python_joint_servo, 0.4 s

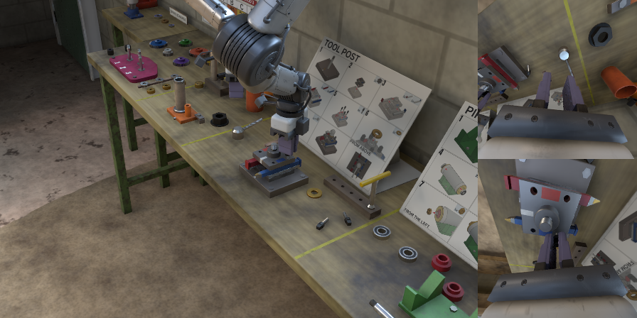R joints -44 -7 -26 97 -26 -60 100, 30 -31 103, 0 0 -100, 94 33 0, 9. L joints -13 50 -74 119 0 -68 42, 40 214 163, 0 0 -100, 61 79 0, 24. Torso joints 710. Base. Camera -717 -904 818, 47 69 -55, 82 -57 -1
right.servo_j([-0.770, -0.124, -0.458, 1.686, -0.461, -1.052, 1.743])
right.gripper.move(0.009)
left.servo_j([-0.223, 0.866, -1.295, 2.073, -0.008, -1.183, 0.738])
left.gripper.move(0.024)
torso.move(0.710)
base.move(0.000, 0.000, 0.000)

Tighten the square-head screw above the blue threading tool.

right.servo_j([-0.767, -0.125, -0.462, 1.684, -0.463, -1.053, 1.739])
right.gripper.move(0.020)
